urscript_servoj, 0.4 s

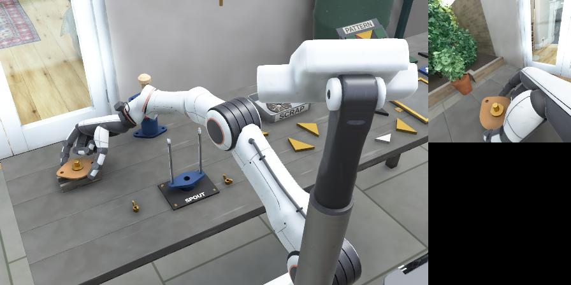R joints -8 52 64 48 68 -60, 755 341 55, -38 64 -67, 86 51 0, 59, tips 21 10 177, 22 118 178, 9 63 90, -14 59 80, -31 59 73. Torso joints 405. Base. Camera -330 465 944, 69 -37 -62, -48 -88 0
servoj([-0.1395, 0.9125, 1.1131, 0.8402, 1.1915, -1.0516])
rq_move(145)
set_thumb([0.021, 0.010, 0.177])
set_index([0.022, 0.118, 0.178])
set_middle([0.009, 0.063, 0.090])
set_ring([-0.014, 0.059, 0.080])
set_little([-0.031, 0.059, 0.073])
set_torso([0.405])
set_base([0.000, 0.000, 0.0000])

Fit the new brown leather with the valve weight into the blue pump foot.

servoj([-0.1382, 0.9062, 1.1102, 0.8326, 1.1996, -1.0451])
rq_move(172)
set_thumb([0.022, 0.024, 0.177])
set_index([0.022, 0.105, 0.177])
set_middle([0.009, 0.063, 0.089])
set_ring([-0.014, 0.062, 0.079])
set_little([-0.030, 0.059, 0.073])
set_base([0.000, 0.000, -0.0001])
